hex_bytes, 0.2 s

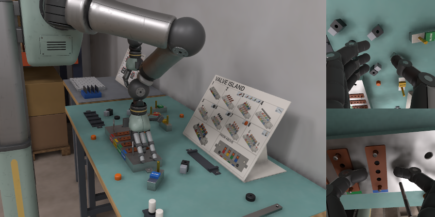R -75 503 994, 0 100 0, 43 0 -90, 39, tips 0 -29 129, 23 102 129, 0 27 131, -23 103 129. L -129 379 1452, 0 100 0, 96 0 27, 35, tips 0 27 145, 23 -26 147, 0 -25 147, -23 -26 147. Base. Camera 534, 1 32 95, 100 -4 0

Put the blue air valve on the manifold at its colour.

7F9802795800800800B0C800800800800800800800800800800800800800800800800800800B84800800800800800800800800800800800800800800800
